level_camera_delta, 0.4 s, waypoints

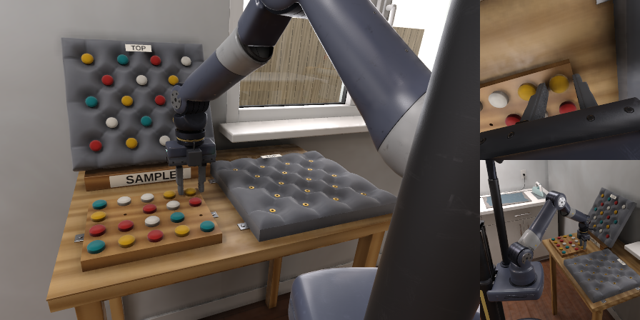R -107 343 657, -1 100 0, 93 1 37, 41. Base. Camera 359, 2 37 93, 100 -5 0

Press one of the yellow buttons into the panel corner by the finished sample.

R500501500500500500480 B500500500
